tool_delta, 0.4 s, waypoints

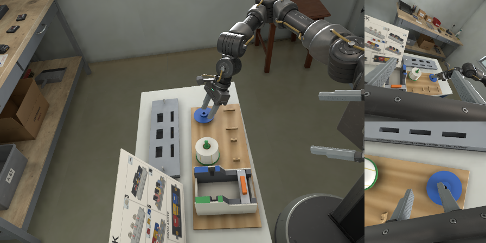R -1 806 737, -43 89 -18, -38 0 93, 48. L 228 450 353, -86 29 43, 34 -31 89, 110. Camera 1738, -10 75 65, 99 13 0

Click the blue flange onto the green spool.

R480541508493499511500 L500500500
